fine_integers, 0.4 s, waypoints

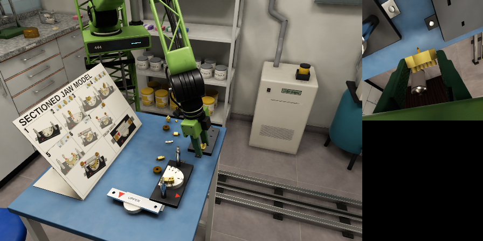R 996 186 929, 13 19 -97, -68 73 6, 44. Base. Camera 1601 -105 1513, -77 28 -57, 34 94 -1
99594,18636,92933,-10676,27469,1967,4444,0,0,0

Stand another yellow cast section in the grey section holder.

95402,19180,93268,-10045,23155,4192,3605,-2,-1,0
